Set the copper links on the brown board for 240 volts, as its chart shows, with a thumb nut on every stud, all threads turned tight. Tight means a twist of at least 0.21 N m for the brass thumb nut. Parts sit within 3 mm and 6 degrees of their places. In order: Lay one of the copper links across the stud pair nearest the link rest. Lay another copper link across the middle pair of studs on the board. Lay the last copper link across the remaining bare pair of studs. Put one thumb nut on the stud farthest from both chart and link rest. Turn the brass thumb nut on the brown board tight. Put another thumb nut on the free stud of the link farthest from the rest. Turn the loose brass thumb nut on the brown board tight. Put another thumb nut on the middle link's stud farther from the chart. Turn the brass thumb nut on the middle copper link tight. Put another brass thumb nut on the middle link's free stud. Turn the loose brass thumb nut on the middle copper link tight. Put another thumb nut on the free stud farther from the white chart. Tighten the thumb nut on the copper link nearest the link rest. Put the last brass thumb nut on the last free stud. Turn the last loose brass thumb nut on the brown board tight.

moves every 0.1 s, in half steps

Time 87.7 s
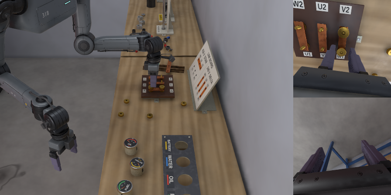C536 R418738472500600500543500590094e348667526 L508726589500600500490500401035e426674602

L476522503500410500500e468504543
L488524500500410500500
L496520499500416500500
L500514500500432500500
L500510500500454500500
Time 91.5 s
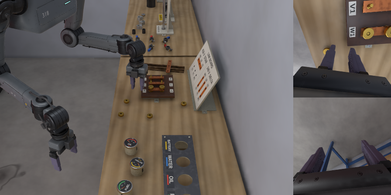C536 R418738472500600500543500590094e348667526 L486727580500600500598500482040e408672620

L436510466498398500500
L445516470500398500500
L459524478500398500500
L475530487498398500500
L486528493498408500500
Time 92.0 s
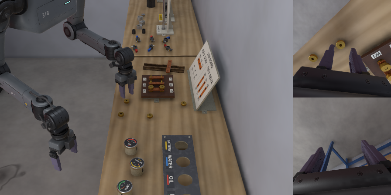C536 R419738472500600500543500590094e348667526 L474733574500600500571500570040e408670635

L493522495500426500500
L500514498500448500500
L502508502500472500500
L500502500500490500500
hold
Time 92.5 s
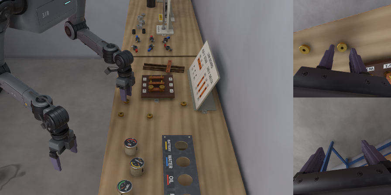C536 R419738472500600500543500590094e348667526 L474736573500600500544500590040e409670636

hold
hold
L500508500
L500514500
L500520500
L498524500
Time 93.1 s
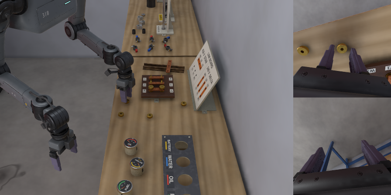C536 R419738472500600500543500590094e348667526 L474738573500600500544500590040e409670635

L498522500
L500516500
L500510500
L500506498498500500460
hold
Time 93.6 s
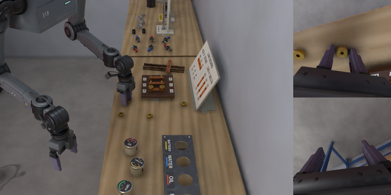C536 R419738472500600500543500590094e348667526 L474742573500600500544500590040e409671634

hold
hold
hold
hold
L500498502500494500500
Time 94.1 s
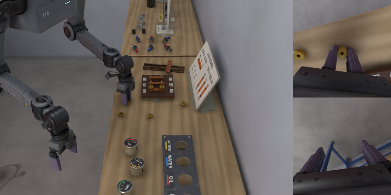C536 R419738472500600500543500590094e348667526 L474742573500600500544500590026e408671634

L500492502500468500500
L500484500500440500500
L502470502500414500500
L507458505502396500500
L515450513500388502500
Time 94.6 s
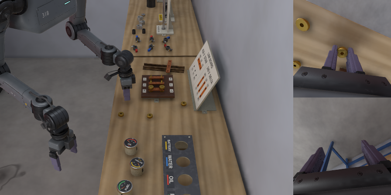C536 R418738472500600500543500590094e348667526 L474736574500600500483500598026e411671636

L526448525500386500500
L538456537500386500500
L550466547500388500500
L558476553500388500500
L559488557502386500500
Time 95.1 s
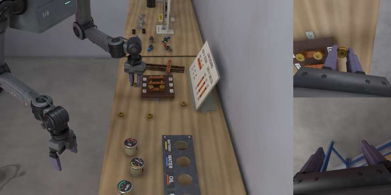C536 R419738472500600500543500590094e348667526 L487725586500600500402500520026e419671639

L559496557502386500500
L559500557500388500500
L554502552500388500500
L548504543500388500500e533502491
L538504537502388500500e520504488
